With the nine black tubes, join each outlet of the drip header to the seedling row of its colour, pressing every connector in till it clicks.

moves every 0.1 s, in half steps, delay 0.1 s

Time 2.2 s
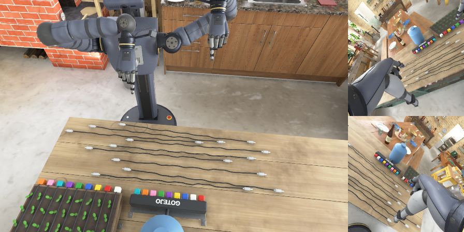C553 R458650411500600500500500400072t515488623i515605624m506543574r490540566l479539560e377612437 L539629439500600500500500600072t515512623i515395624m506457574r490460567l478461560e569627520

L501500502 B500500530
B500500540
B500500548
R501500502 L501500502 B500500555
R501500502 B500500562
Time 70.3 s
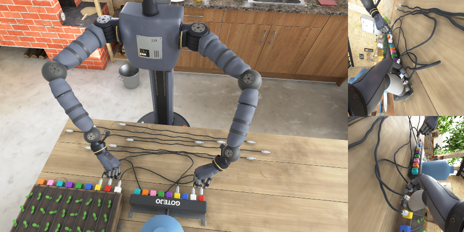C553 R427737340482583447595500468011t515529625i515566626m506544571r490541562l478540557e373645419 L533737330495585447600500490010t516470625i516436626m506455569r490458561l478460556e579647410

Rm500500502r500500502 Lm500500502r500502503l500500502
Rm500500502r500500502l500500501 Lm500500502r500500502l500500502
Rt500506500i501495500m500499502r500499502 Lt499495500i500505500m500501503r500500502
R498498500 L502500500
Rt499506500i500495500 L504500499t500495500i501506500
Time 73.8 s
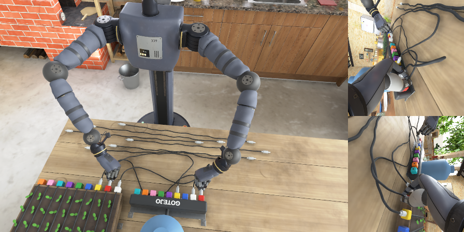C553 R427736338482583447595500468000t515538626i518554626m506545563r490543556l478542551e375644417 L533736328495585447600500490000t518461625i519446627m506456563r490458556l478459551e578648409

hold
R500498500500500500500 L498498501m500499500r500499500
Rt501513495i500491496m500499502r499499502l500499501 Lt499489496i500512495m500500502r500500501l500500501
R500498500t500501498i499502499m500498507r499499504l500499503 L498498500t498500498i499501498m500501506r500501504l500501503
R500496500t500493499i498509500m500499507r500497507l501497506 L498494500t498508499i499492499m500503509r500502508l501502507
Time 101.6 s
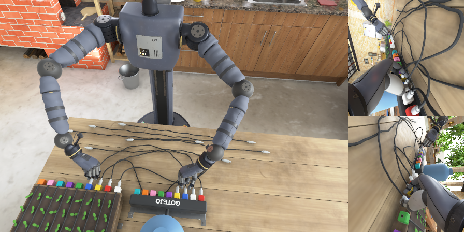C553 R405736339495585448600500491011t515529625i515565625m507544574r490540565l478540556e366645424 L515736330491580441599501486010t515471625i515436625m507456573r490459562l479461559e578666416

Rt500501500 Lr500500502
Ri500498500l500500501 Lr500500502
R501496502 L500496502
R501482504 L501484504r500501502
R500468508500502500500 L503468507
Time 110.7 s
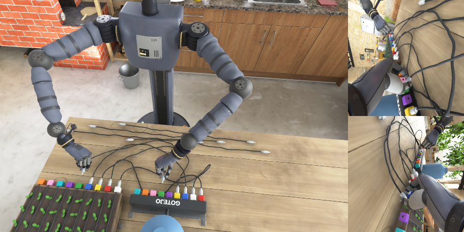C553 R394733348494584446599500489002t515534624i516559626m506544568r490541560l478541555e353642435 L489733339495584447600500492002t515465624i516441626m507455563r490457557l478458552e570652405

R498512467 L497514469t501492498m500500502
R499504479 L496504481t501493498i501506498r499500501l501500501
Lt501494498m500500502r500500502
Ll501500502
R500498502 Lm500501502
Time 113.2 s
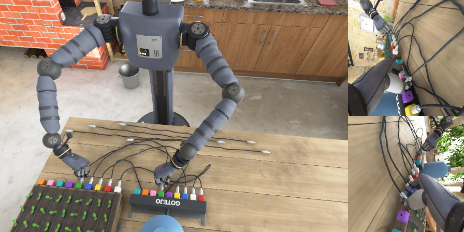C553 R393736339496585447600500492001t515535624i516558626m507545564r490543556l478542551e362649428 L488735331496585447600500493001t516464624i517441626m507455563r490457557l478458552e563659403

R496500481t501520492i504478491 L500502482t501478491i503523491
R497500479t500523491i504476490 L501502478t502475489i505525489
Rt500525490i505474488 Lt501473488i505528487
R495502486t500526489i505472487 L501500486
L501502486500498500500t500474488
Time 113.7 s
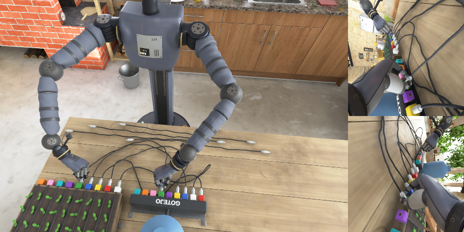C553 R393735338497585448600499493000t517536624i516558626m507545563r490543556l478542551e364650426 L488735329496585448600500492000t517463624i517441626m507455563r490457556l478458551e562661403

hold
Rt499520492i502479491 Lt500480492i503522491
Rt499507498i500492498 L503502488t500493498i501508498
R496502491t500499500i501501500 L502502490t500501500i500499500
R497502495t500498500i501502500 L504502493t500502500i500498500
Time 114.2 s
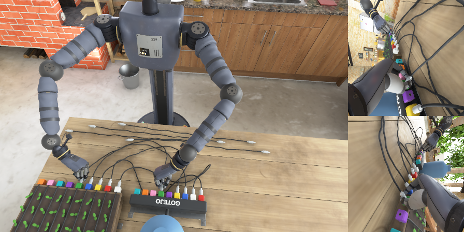C553 R393735337497585447600499492002t518536624i516560627m507545563r490543556l478542551e364650426 L488735329496585448600500493002t518464624i517440627m507455563r490457556l478458551e562660403

R500504502t499496500i501503500 L502504500t499503500i499497500
R501506515t499496500i500503500 L501506515t500504500i500497499
R500504525t499495500i499505499m500501503r500498503l501498502 L502504525t499506500i499495499m500502503r500501502l501502502
R501504529t499497500i499503499m500499504r500497504l501498503 L502502527t498504500i499497499m500501503r500502507l500501502
R502504525t499499500i499501499m500497506r500498506l500498506 L501504523i499499499m500501508r500502506l500502505
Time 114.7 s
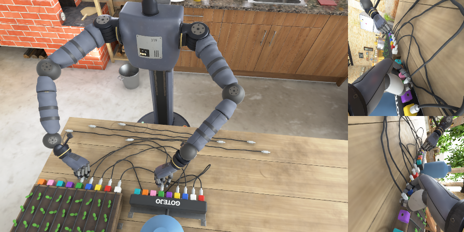C553 R393736340496585447600500492010t517530624i516564626m507545565r490542558l479541552e362649428 L488736332496585448600500493009t517470624i516435626m507456565r490458558l478459552e564659403

R501504515t499500500m500499506l500499505 L501504513l500500504
Rt499500500 Lm500500504r500500502l500501502
Rm500501504r500500502l500500502 Li500501500m500500502r500500502l500500502
Rr500500502l500500502 Lm499500502
Rt500504500i500497500m500500503r500500503 L498500501t500497500i500502500m499500503r500500502l501501503
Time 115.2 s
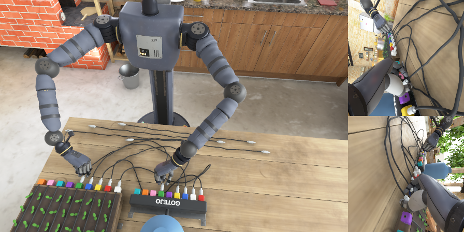C553 R393737343496585447600500492010t515529624i516565625m507543573r490540564l478539559e359649430 L488737334496585448600500493010t515471624i515435625m507457572r490460564l478460557e565658404

R502498500i500496500 Lt500496500i500503500
Rt500504500i500496500 Li500503500
R502500499t499504500i500496500 Lt499496500i500504500
Ri500496500 Lt499496500i500504500
Rt500504500i501496500 Li500504500
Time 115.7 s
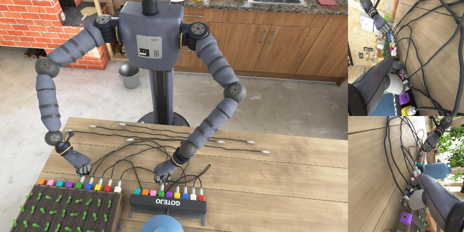C553 R394737343496585447600500492002t515535624i516560625m507543575r490540566l478539560e359649430 L488737334496585448600500493003t515466624i516439625m506457574r490460566l479461559e565659404

Rt500504500i500495500 Lt500496500i500504500
R500498498t500504500i500495500 L499498498t500496500i500504500
R499498498t500502500i500499500 L499498496t500496500i500504500
R496496491t500505498i501494498m500500499 L500498492t500501500
R495498486t501510496i502489496m500500497r500500497l501500498 L501498486t500495498i501505498
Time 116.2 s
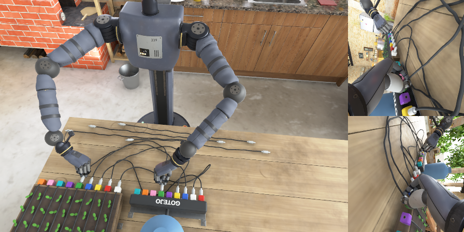C553 R394737343496585447600500492000t515538625i516556626m507543575r490540566l478539560e360649430 L488736334496585448600500493000t515462625i516444626m506457574r490460566l479461559e565659404

R496498483t501514495i503485494 L502500482t500489496i502511496m500500497r500500497l500499498
R495498478m500500497r500500497l501500497 L503500480t500485495i502513495l501500497
Ri502486495m500500497r500500497l501500497 Lm501500497l501500497
Rm500500497 Lm501500497r500500497l501499497
Rm500500497r500500497l500500498 L502500482m500500497l500500497
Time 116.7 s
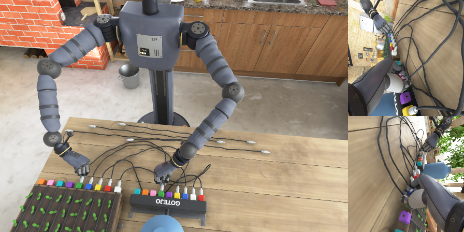C553 R393736342497585448600500493000t518539624i518555626m507544570r491540562l479539556e361650429 L488736333496586448600500493000t517462624i516445625m506457571r491460563l479461556e564660404

Rm500500497r500500497l500500498 Lm500500497r500500497l500500498
R496500483 Lm500500497r499500497l500500498
R496500481m500500497r499501497l500501498 L503498480
R497502477 L502498476m500500497r500499497l500499498
R495502470 L503500470
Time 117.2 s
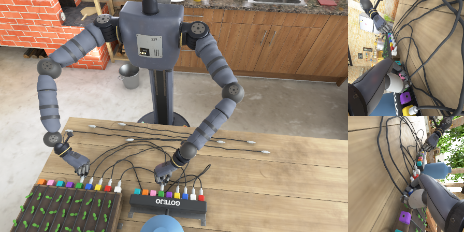C553 R393736342497585448600499493000t518539624i518555626m507544566r490541558l479540553e362650428 L488736333496586449600500492000t517462624i516445625m507456567r490460559l479460553e564660404

R492500465m500501498r500501499l500501499 L504500464m500500497l500499499e489504495
R491498461 L506500458m500499498r499499499l500499499e487504495
R490500456 L505502460e487506495
Rm500501499r500501499l500501499 L507500461e492504498
R493502468 L507500463m500499499r500498499l500499500e495502497
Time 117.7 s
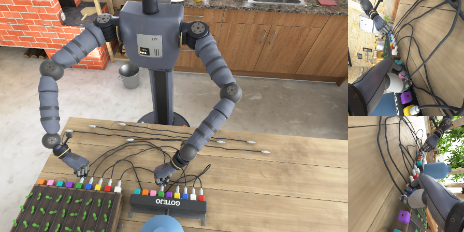C553 R393736340497586448600499494000t520539624i518555626m507545563r490542557l478541552e364651427 L488736331496586449600500492000t518462624i516445625m507455563r490458556l478459551e562661403

R495502478 L504502474e504494501
R498502491 L503502488e508490500
R500502500 L500502498e510486500
R501502504 L499500504e508488500
R501502504 L499500504e502496499
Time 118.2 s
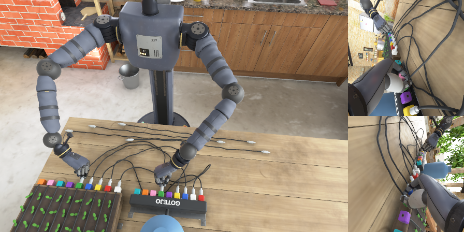C553 R393736340496585447600500493000t519539624i517555626m507545563r490542556l478542551e362649428 L488736332496585448600500493000t517462624i516445625m507454563r490457556l478458551e563660403

Le502498500
Lt500490497i502509497
Lt500493498i501506498m500501501r500500501
Rr500501500 Li501505498r500501501l501501501
Rt499508497i501491496m500500502r500500502l500499501 Lt499496499i500502499m500500502r500501502
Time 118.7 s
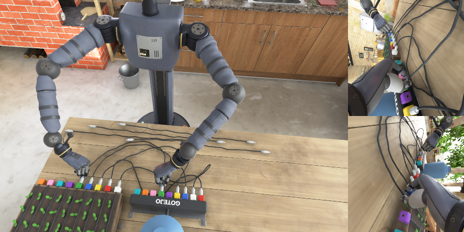C553 R393736341496585447600500492000t517539624i517555626m507545563r490542556l478542551e361649429 L488736332496585448600500493000t516462625i516445625m507455563r490457556l478458551e564659403

R500500500t498498499i499501498m500498506r500499506l501499503 L498500500t499503500i499496500m500501507r500503504l501502505
R502500500t498491500i498508499m500497508r500497506l501497506 L500500500t499508500i499492500m500501506r500502504l501502507
Rt498490501i498509500m499499508r500498507l501498507 Li499491500m499501508r500501507
Rt499492501 Lt500506499i499494500l500501504
Rt500497500m500500502r500501503 Lt500502500r500500504l500500502
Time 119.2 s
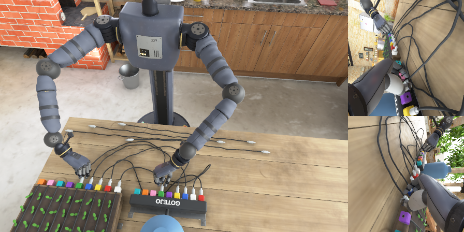C553 R394737341496585447600500492008t515531624i515563625m506543572r490540564l479539558e361649429 L488736332496585448600500493008t515469625i515437625m506456572r490460563l479461558e564659403

Ri500501500m500500502r500500502l500500501 Lm500500502
Lm500500501
hold
R498496500 L500496500
R500486502i500499500 L501482504
R501474506 L502464509
R504464511500502500500 L511450513500496500500e521446497
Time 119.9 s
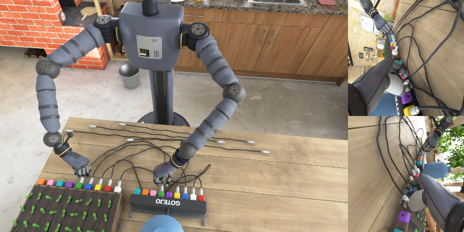C553 R393735341496585447600500492010t515529624i515565625m506543574r490540566l479539559e360648429 L488735332496585448600500493010t515471625i515435625m506456574r490460566l479461560e565658403

R507458516500504500500 L522446520500490500500e529428501
R511460523498514500500 L543452527500482500500e540432512
R518464529495524497500 L562466533500476500500e560468535
R524472537495528495500 L582484536500470500500
R528480539495530497500 L595496535500468500500
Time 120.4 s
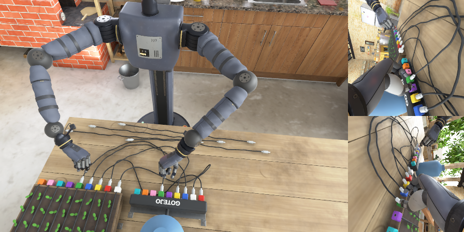C553 R395726346492584446598498482010t515529624i515564625m506543574r490540566l479539559e354638434 L497723338503585447600500505010t515471625i515435625m506456574r490460566l479461560e575644406

R532490540495530497500 L601500534498468500500
R534496541495530497500 L601502534498466500500
R532500540494530499500 L598504535498466500500
R531502542494528499500 L598502535499468498500
R532502540494528499500e495518505 L601502534499468498500
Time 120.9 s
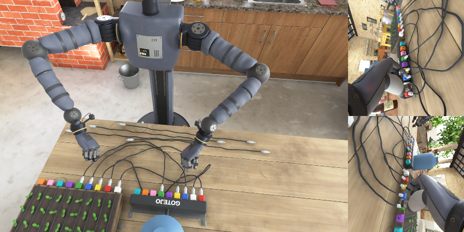C553 R403723356479582446590494456010t515529624i515564625m506543574r490540566l479539559e351632437 L523723347518584449594500535010t515471625i515435625m506456574r490460566l479461560e594649426

R532502540496530501500 L601502534498466500500
R532504540498530501500e502536500 L599504534498466500500
R534502541498530501500e502550500 L599504534500468498500
R531504542498530501500e507550496 L599504534500468498500
R532502540498530501500 L601502534498466500500
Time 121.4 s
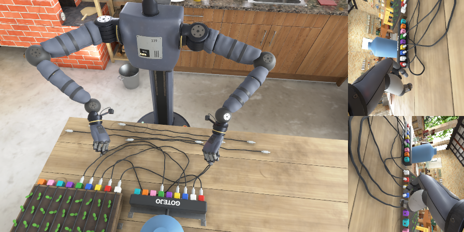C553 R412724368465580451575492434010t515529624i515564625m506543574r490540566l479539559e351640438 L551723357534583456579500561010t515471625i515435625m506456574r490460566l479461560e604647444

R532504540500530500500 L601504534498466500500
R534502539500530500500 L601502532498468500500
R532502538501530502500 L601502532500468498500
R532502538501530502500 L601504534500466498500
R532502540502530500500 L601504534498466500500
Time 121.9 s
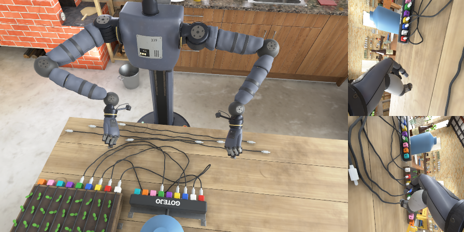C553 R420724379453580462554492416010t515529624i515564625m506543574r490540566l479539559e358649431 L579724366546583467557501582010t515471625i515435625m506456574r490460566l479461560e608639457

R532504540504530501500e553532465 L601502534498468500500
R532504538504530501500 L599502534499468498500
R530508538504530501500 L597504531499468498500
R529514535504530499500e555534476 L590508529500470500500
R525522533504530499500e554532480 L578514527500474500500
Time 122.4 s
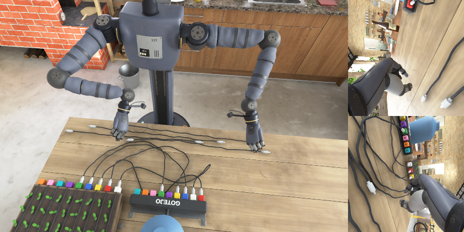C553 R428725390444580479529495404010t515529624i515564625m506543574r490540566l479539559e371659423 L606725375554582481530502595010t515471625i515435625m506456574r490460566l479461560e610633465

R521530525504528499500 L561526520500476498500
R515534516504524499500 L544538514499480498500
R507534506502516499500 L525544508500486500500
R501532502 L510538502500494500500
R498520501 L500522500
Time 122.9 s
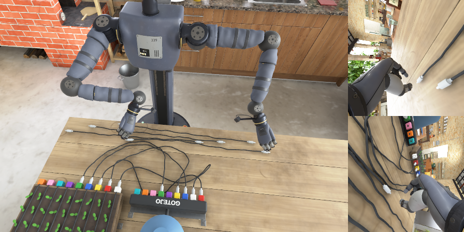C553 R433733396443582495506498400010t515529624i515564625m506543574r490540566l479539559e382668421 L621733380557582492510502599010t515471625i515435625m506456574r490460566l479461560e609635463

R498506500500500500500
hold
hold
R498514500 L500506500500498500500
R494528499500498500500 L500510500
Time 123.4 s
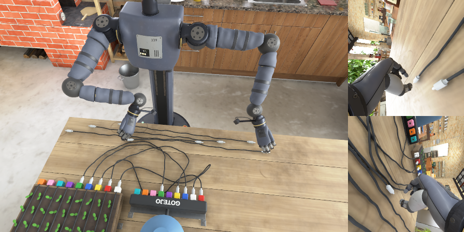C553 R433736397443582496505498400010t515529624i515564625m506543574r490540566l479539559e382670422 L621735380557582492510502599010t515471625i515435625m506456574r490460566l479461560e609637461

R492534500 L500514500
R492530500e501508502 L500514500
R496524501 L500514500
R500516500 L500514500
R510508500 L500514500
